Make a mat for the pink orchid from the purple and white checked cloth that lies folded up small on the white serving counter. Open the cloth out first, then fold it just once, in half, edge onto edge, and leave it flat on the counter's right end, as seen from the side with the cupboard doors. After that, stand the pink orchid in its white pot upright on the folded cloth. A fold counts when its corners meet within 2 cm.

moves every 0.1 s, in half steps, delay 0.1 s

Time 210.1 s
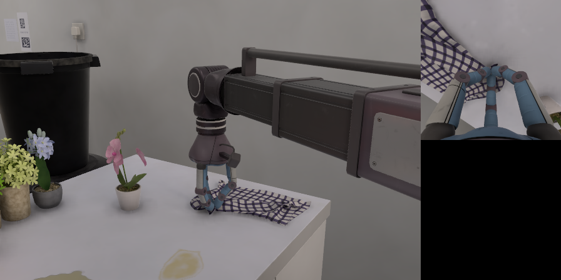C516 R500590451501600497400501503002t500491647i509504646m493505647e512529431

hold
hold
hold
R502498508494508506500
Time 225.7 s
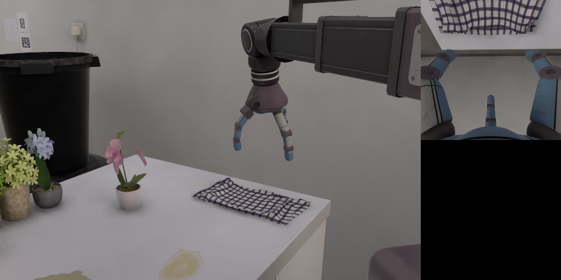C516 R533570482511598517456490589134t500425646i565537647m435537646e534510448

R455508428473500519500
R454506425471498520500
R454502425471498520500
R454498425471498520500
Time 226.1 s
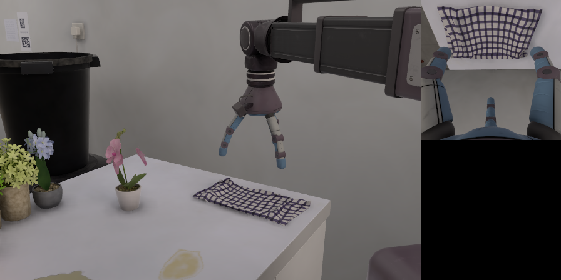C516 R524571467498600498456501590142t500418646i571541647m429541646e533510445

R455494426471498520500
R456490430471498520500
R470492453479500513500
hold
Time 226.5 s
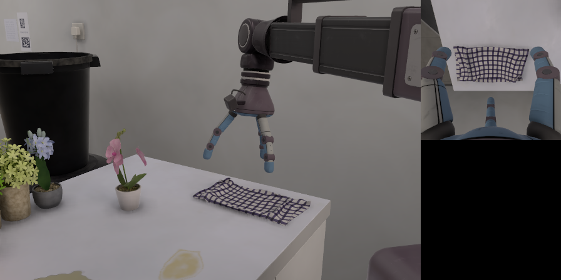C516 R517570456488598483455510589142t500418646i571541647m429541646e533510443

R498498494
hold
hold
hold
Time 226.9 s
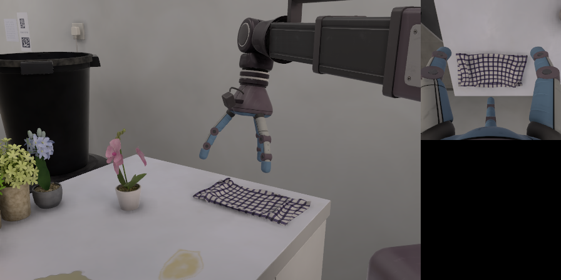C516 R517570455488598482455511589142t500418646i571541647m429541646e533510443

R505502515501510489500t500504500i497499500m503498500
R512504530502520480500t500509500i492496500m508496500
R516504541503530472500t500513500i490494500m511494500
R518502541503532472500t500511500i491494499m510494500
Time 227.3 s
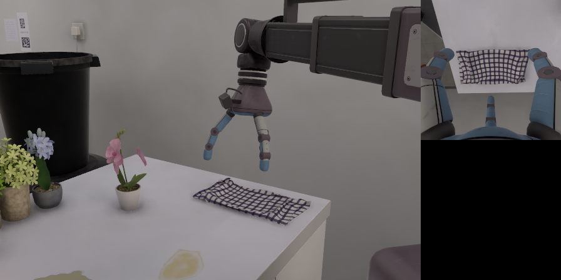C516 R519571460497599484468514594127t500429647i562536647m438536647e530510446

R518500541503532472500t500508500i491495499m510494500
R519498540503530472500t500505500i491495500m510494500
R518496541503530470500t500504500i490494500m510494500
R518494541503530470500t500505500i489494500m510494500
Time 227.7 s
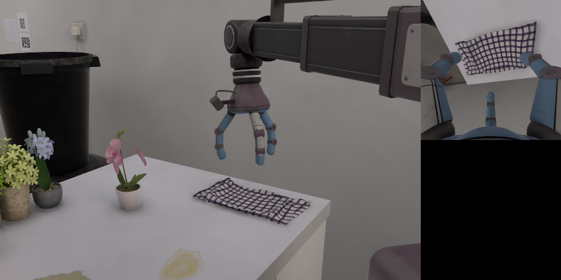C516 R523570468512598485490516598104t500437647i551529647m450529647e525510453

R518492541503532470500t500507500i490494500m510494500
R517492539504530473500t500508500i490494500m509495500
R511494526502520480500t500509500i496497500m504498500
Rt500509500i496498500m504498500
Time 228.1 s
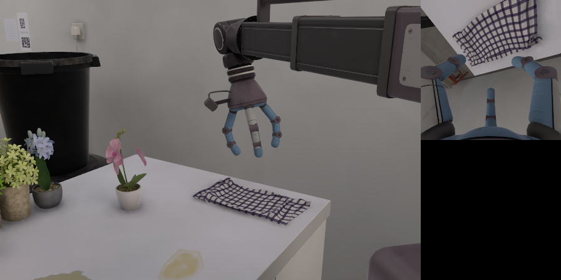C516 R526569474524596483508515599083t500447647i541524647m459524647e520510460

R501498502t500509500i498499500m502499500
Rt500499500i496498500m504498500
Rt500503500i491495499m509495499
Rt500501500i499500500m501500500
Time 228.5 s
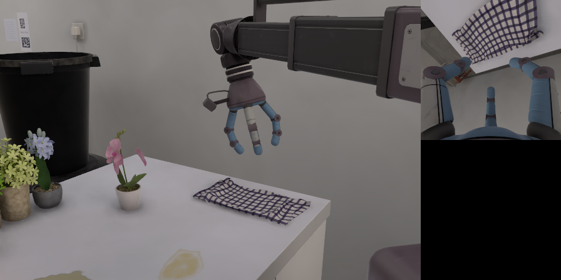C516 R526568474525595483508515599074t500450647i537521646m463521647e520510461

Rt500508499i494497499m505497499
Rt500503500i504502500m496502500
Rt500501500
hold
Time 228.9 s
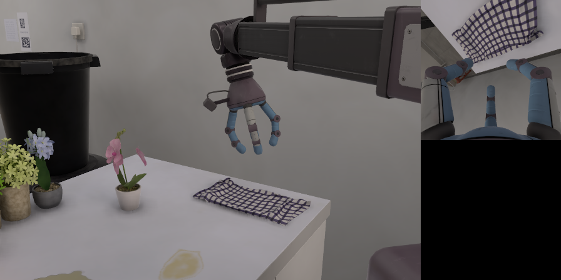C516 R526568474525595483508515599071t500456646i537521646m463521646e520510461

hold
hold
R500502500
R500510500e501510497
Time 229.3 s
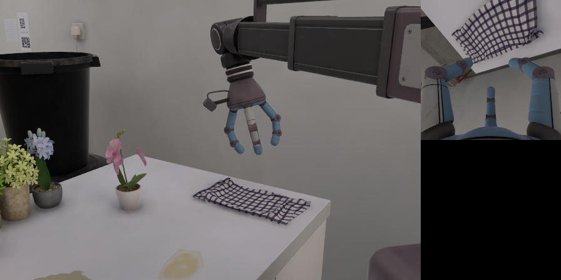C516 R526569474525595483508515599074t500455646i539522646m462522646e520510461

R500526500e501526497
R500544500e501542497
R500560500e503552497
R500568500e506554494
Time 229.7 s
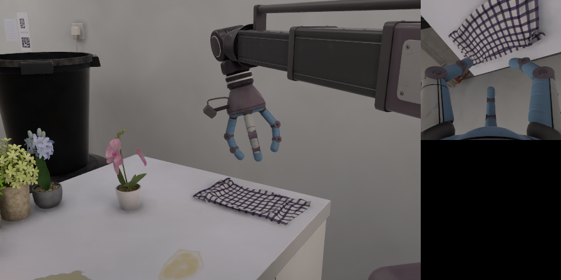C516 R526575474524596484508515599074t500455646i539522646m462522646e520516461

R500568500e504554494
R500564500e503554497
R500556500499500498500e498554501
R500538500e496540501
